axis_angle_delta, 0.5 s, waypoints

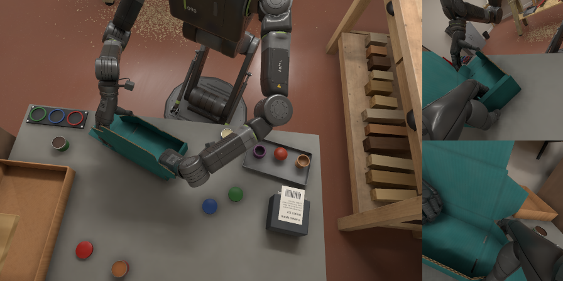R 515 -100 47, 4 36 -93, 100 -6 2, 96, tips 13 -17 119, 21 118 116, 4 110 122, -13 112 119, -28 110 98. L 538 127 16, 0 -1 -100, 21 98 -1, 9, tips 18 -36 123, 21 -60 124, 4 -59 123, -13 -57 121, -28 -61 110. Base. Camera 776 341 1009, -36 -13 -92, -44 89 4

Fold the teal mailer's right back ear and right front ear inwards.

right position: 0.6 4.1 0.1; rotation: -1.00 -0.05 -0.04 17.3; gripper: 9.2; thumb: 0.2 1.7 0.5; index: 0.0 -1.1 0.5; middle: 0.0 -0.8 0.3; ring: 0.0 -0.5 0.3; little: 0.0 -0.5 0.3
left position: -0.1 0.0 -1.3; rotation: 0.96 0.10 -0.24 0.7; gripper: 0.0; thumb: 0.0 -1.7 -0.6; index: 0.0 0.9 -0.3; middle: 0.0 0.0 -0.1; ring: 0.0 0.1 -0.1; little: 0.0 0.0 0.0
base: 0.0 0.0 -0.1
